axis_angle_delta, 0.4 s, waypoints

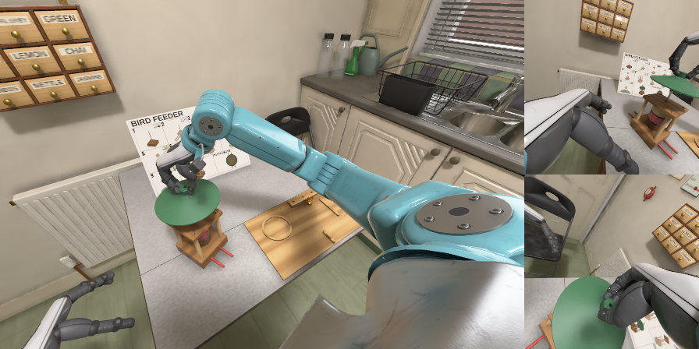R 525 -184 1009, 0 0 -100, 87 50 0, 17, tips 15 28 124, 22 58 125, 4 61 125. L 454 32 895, 0 -82 -57, -100 0 0, 96, tips 15 12 123, 21 -106 124, 4 -106 125. Base. Head -45 41. Camera 130 -60 1369, 54 -54 -65, -70 -71 0

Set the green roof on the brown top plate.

right position: -0.1 -0.1 -3.4; rotation: -0.74 -0.64 -0.19 0.1; gripper: 0.2; thumb: 0.0 1.3 -0.3; index: -0.1 -0.7 -0.2; middle: 0.1 -0.6 -0.2
left position: 0.0 0.0 0.0
head: 0.1 0.0
